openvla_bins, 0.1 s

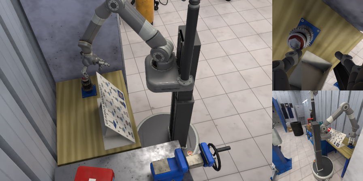R -317 -132 1893, 6 65 76, 74 -54 41, 92, tips 0 -56 176, 30 124 157, 0 59 178, -30 125 157. Base. Camera 1513, -6 -65 -76

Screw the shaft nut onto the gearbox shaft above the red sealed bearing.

117 129 128 128 128 128 165 128 127 128 128 128 128 128 128 128 128 128 128 128 128 128
